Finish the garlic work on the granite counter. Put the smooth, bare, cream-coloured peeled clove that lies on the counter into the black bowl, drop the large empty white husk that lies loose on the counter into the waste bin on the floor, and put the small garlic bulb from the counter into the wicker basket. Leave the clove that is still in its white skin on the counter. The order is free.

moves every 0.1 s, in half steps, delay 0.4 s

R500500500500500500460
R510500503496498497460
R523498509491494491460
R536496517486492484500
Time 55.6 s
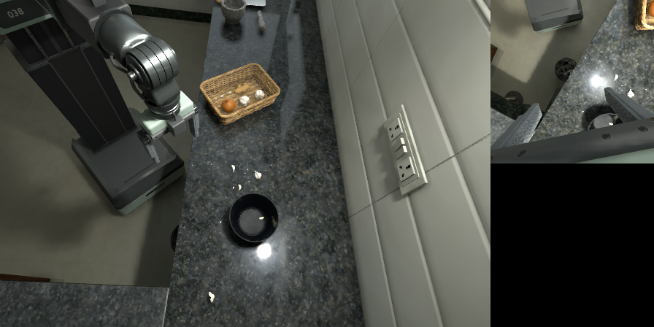C562 R468651337500600500572500569110e450583353

R547492522481490479460
R555488525477486475472
R557482528477486473500
R557476530479486473500
R556470532481486473500
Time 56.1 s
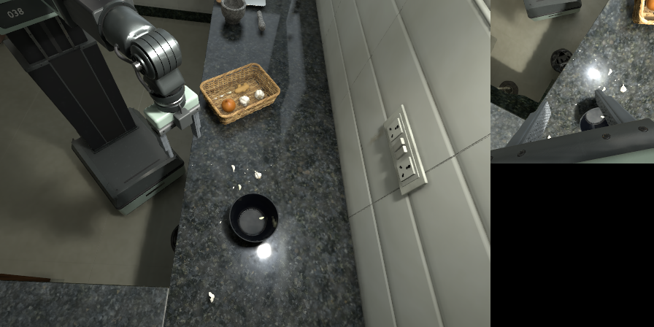C562 R474650339508599492569500572070e450583358

R556466534482486471500
R556462534482486469500
R546464530483488474500
R535472525487492480500
R522482515494494487500
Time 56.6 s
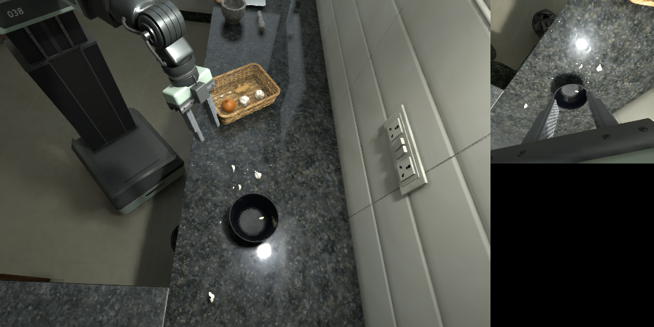C562 R489645346531592477560500580050e448583376

R509490505
R500496500500500498500
hold
R500500500
R500502500
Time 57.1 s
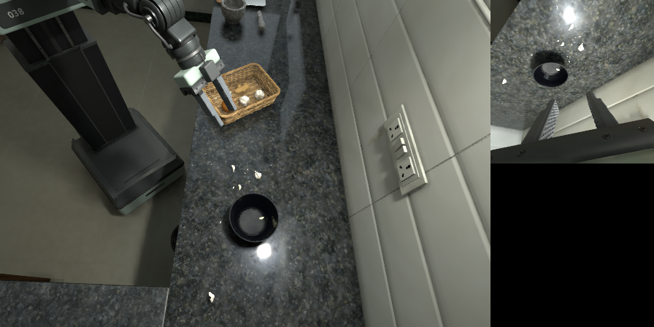C562 R500638353551580469552500585050e445584387

R500510500e500510500
R500522500e500522500
R500532500e500534500
R500542500e502538500
R500550500e504542497
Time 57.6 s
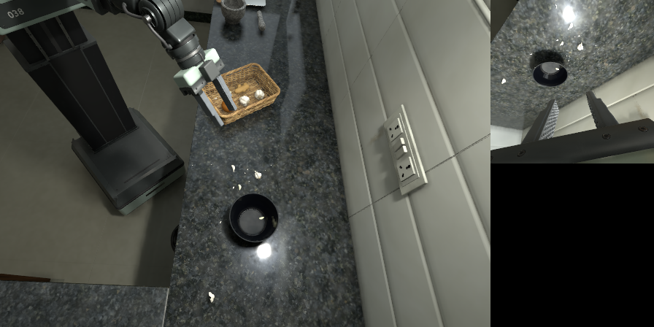C562 R500638353551580469552500585050e444584387

R500554500e506544497
R500552500e504544497
R500552500e502542498
R500550500e502542498
R500548500e500542500
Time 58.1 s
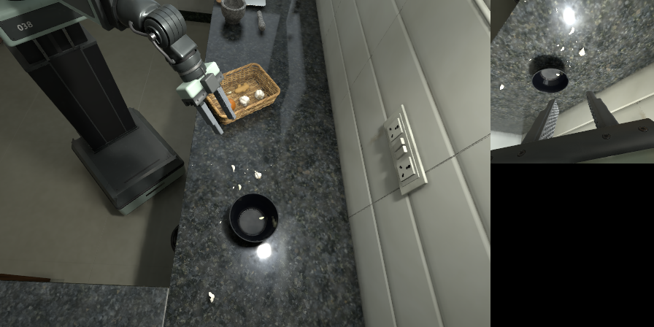C562 R500648353551581469552500585050e445593386

R500550500e502542500
R500550500e502542498
R500550500e500542500
R500552500e502542498
R500550500e500542500
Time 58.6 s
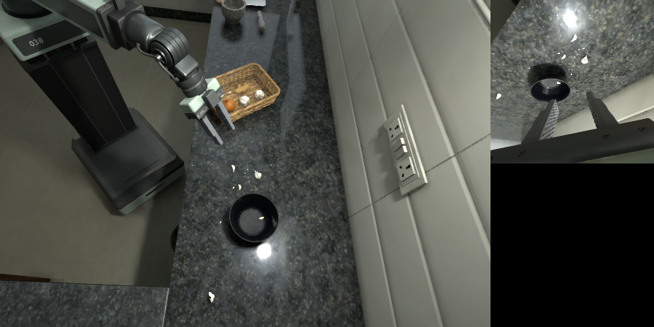C562 R500661353550581469552500585050e445605386

R500550500e500544500
R498548500e500542500
R500550500e500544500
R500550500e502544500
R500548500e500542500
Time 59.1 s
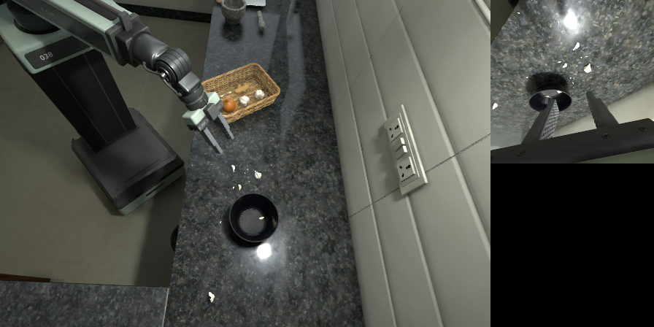C562 R500673353550581470552500585050e445618386

R500544500e498544502
R500534500e494540503
R500522500e496526503
hold
hold
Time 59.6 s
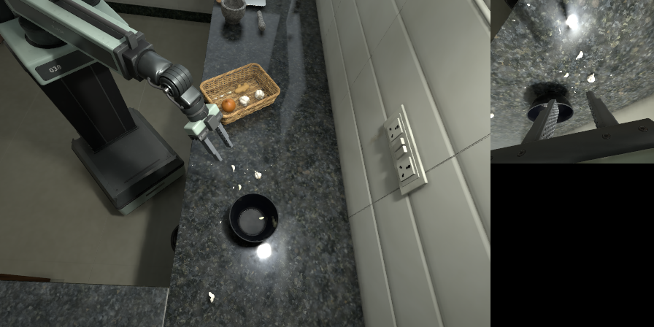C562 R500686353550581469552500585050e445630386

hold
hold
R520492499497506496500
R544482500493512489500
R568474501490518485500
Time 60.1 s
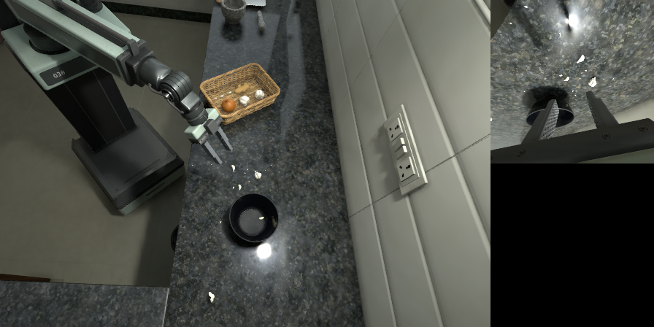C562 R500690353551580469552500585050e445636387

R585466501486524482500
R592460504484526482500
R588458506484526482500
R572464506486520484500
R552472505489514489500
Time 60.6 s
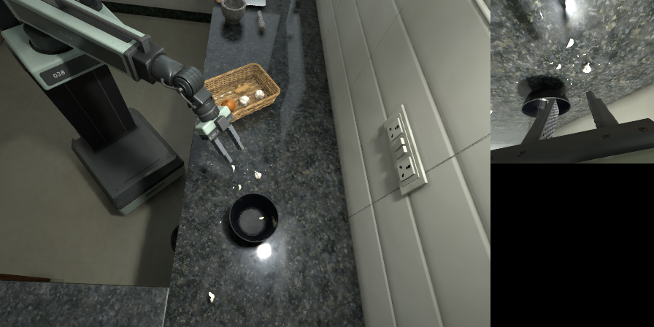C562 R511685353553574459561500579050e451636390

R526484503
hold
R500496500498500498500
hold
hold
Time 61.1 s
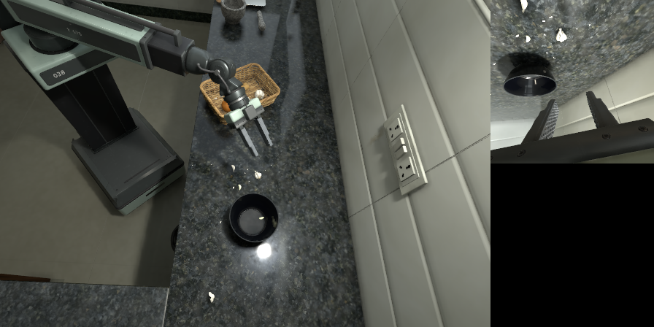C562 R531677354552561440575500566050e472636401

hold
R498508500e498508500
R498520500e500520500
R500532500e500532500
R502544500e502538498
R500554500e504544497
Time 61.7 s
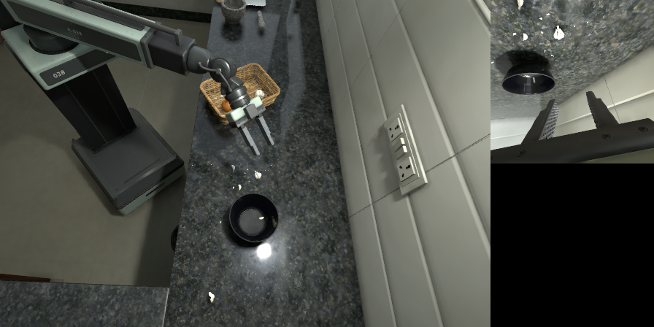C562 R531677354552560440575500566050e472636401

R500556500e505544495
R500552500e503544496
R500548500e502542498
R500548500e500542498
R500550500e502542498
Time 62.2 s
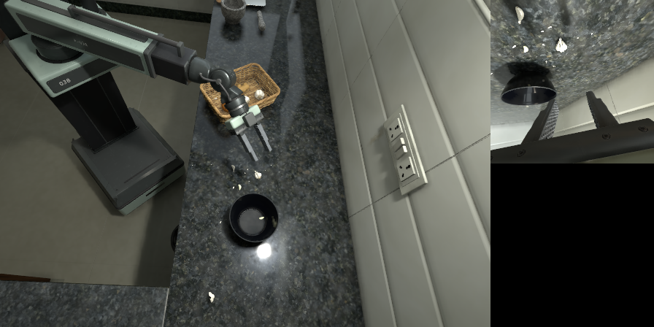C562 R531687354552561440575500566050e472645401

R500548500e502542498
R500548500e500542500
R500548500e500542500
R500546500e500542500
R500538500e497544504
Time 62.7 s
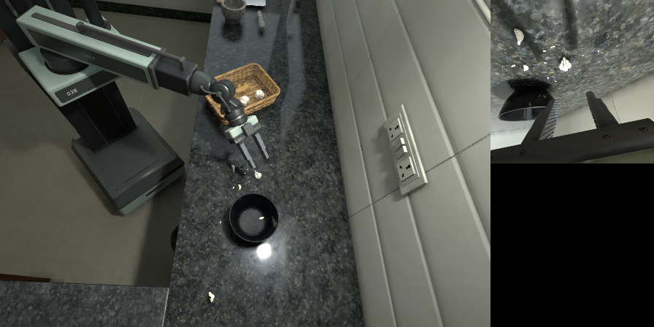C562 R531700354552561441575500566050e473658401

R500524500e497530504
hold
hold
hold
hold
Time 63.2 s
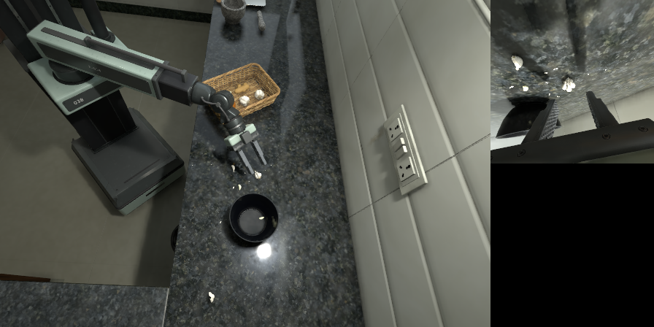C562 R531711354552560440575500566050e472670401

R505514495505500505497
R510528489511500510500
R512536485514500514500
R510536485516500514500
R508526487513500510500
R505516493507500507500
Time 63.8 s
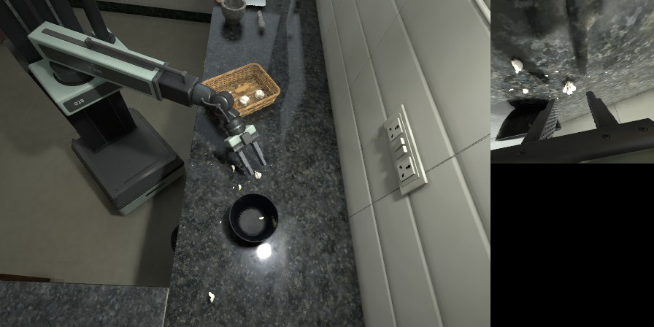C562 R531713353552562441575500566050e473671400

hold
hold
hold
R500500500500500500497
hold
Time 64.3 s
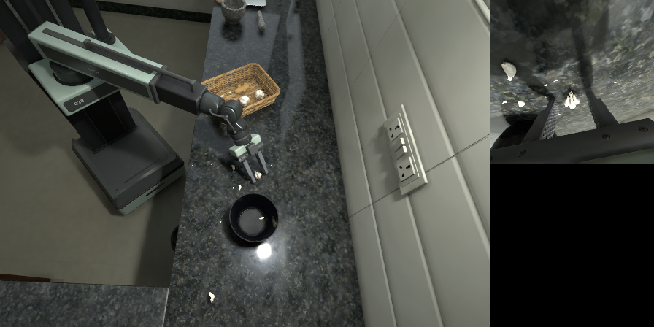C562 R534720350545573448575500566050e480671393

R500500500500500500497
hold
R500500500500500500497
hold
R500498500500500500497
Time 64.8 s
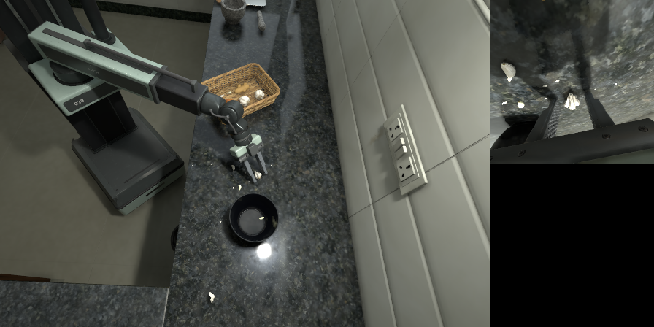C562 R534721350545573449575500566044e481671392

hold
R500500500500500500497
hold
R500500500500500500497
hold
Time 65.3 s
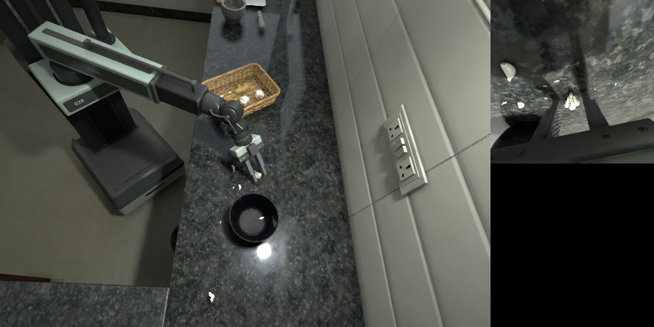C562 R534721350545573449575500566035e481671392

R500500500500500500497
hold
R500498500500500500497
hold
R500498500500500498497
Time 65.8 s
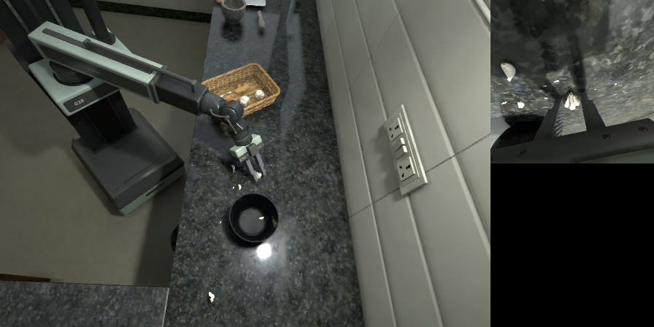C562 R534721350545573449575500566029e481671392

hold
R500498500500500500497
hold
hold
R500500500500500500497
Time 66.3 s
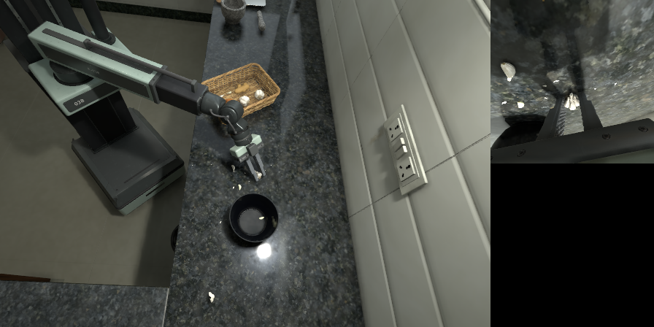C562 R534720350545573449575500566024e481671392

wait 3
R500498500
R500486500e500488502
R500470500e500470500
R500456500e500460502
R500452500e498456502
R500454500e500456502
R500464500e500464500
R500480500e500482500
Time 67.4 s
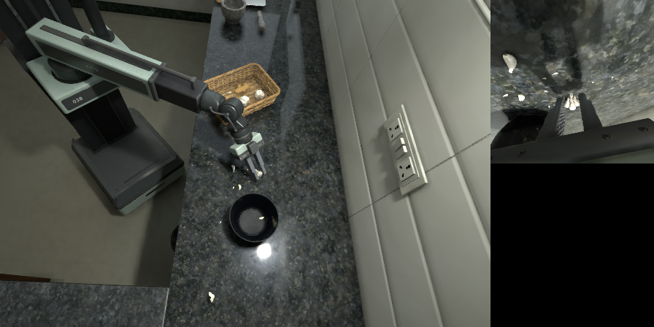C562 R534716350545573448575500566024e480668393

hold
hold
hold
R500500500
hold
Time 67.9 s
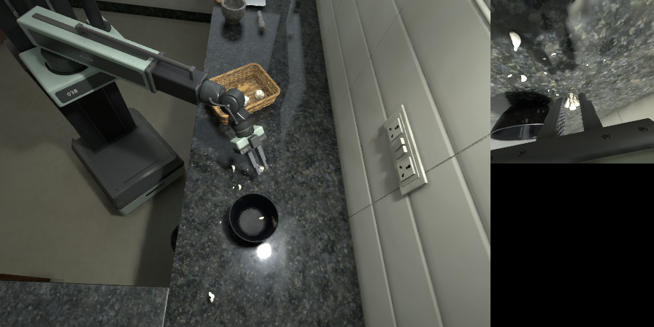C562 R534707350545573448575500566024e481658393

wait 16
R495496524498504498500
R487490549495506495500
R481484570493508495500
R477484586493512493500
R473482593491514493500
R470480593491512493500
R466480590491512495500
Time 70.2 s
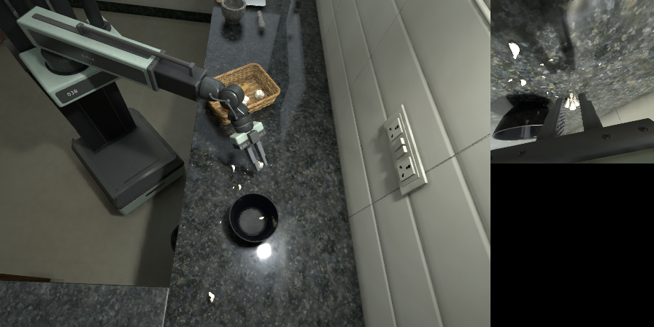C562 R533707353545572447577500564024e479658398

R464480590491514495500
R466480590491514495500
R464484590493512495500
R468490593494512497500
R471496595498514500500
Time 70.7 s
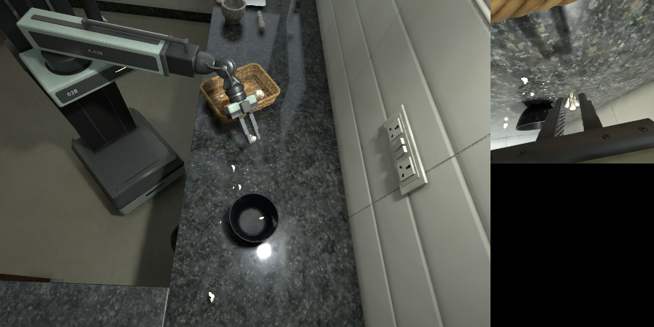C562 R525701380542564435584500555024e473658426

R473502597500514500500
R471504597502514502500
R469506595502514502500
R467508597504514503500
R461510596504514503500
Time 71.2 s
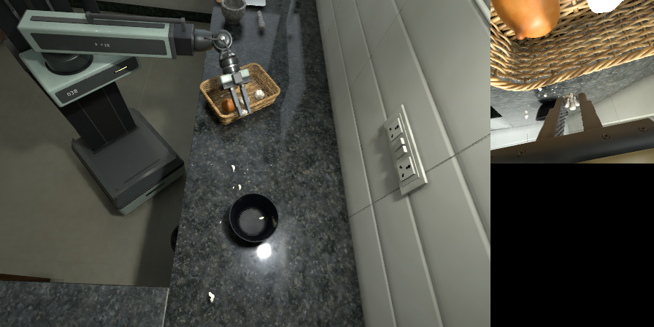C562 R517697406536558427590500544024e468658452

R460516588508514503500
R469534565517510506500
R481550540527508510500
R490558515533504512500
R498558500535502511500
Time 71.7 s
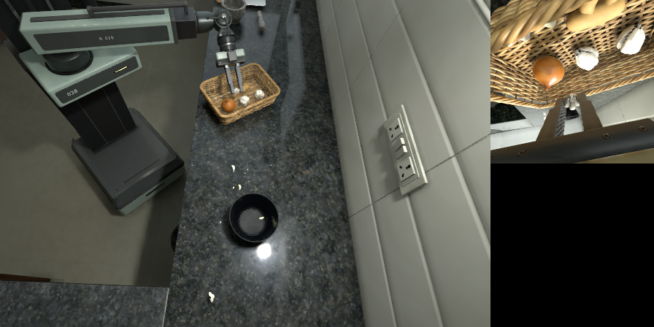C562 R508698432526559424595499532024e467658476

R503554492535500511500
R503546494533500510500
R501532496523500507500
R501518496514500504510
R500508498508500501500
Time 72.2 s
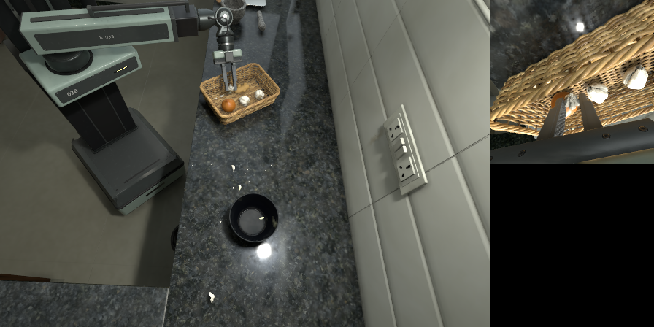C562 R503710442517577438597500526024e468658476

hold
hold
R500500500
hold
hold
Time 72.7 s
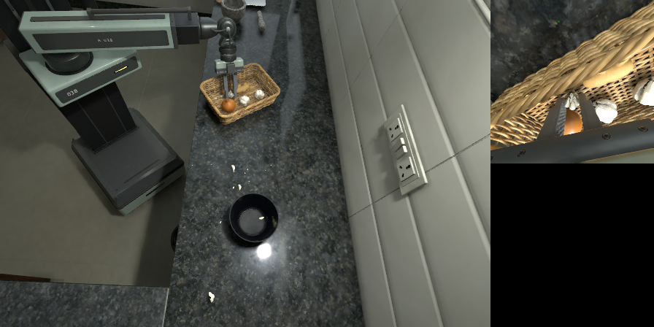C562 R503717441512588454597500526024e471658466

hold
hold
hold
R500490502492500499500
R499480504482500496500
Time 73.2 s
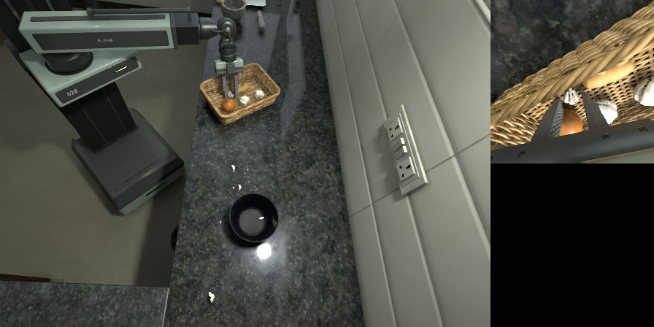C562 R503718441513588455597499526034e471658466

R499466506475500493500
R499456506469500490500
R497448508465500489500
R499442504465500491497
R508442485467502492500
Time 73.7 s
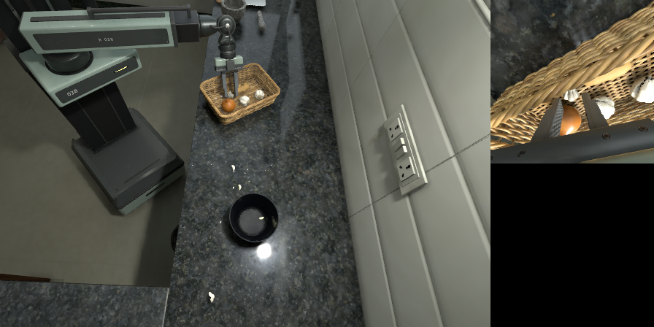C562 R503715441514584447597500526034e470658469

R519446462473502492500
R531464435482502496500
R538484414492504497500
R537494402
R534498400500504500500
